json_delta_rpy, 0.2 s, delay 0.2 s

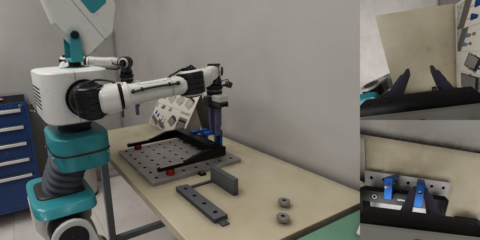R 589 -123 960, 0 0 -100, -6 -100 0, 27. L 388 325 996, 0 0 -100, 100 -5 0, 69. Base. Camera -185 -1121 1337, 50 83 -24, 85 -53 -5

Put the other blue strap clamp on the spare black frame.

{"right": {"position": {"x": 0.0, "y": -0.1, "z": -7.7}, "grip": 0.00}}
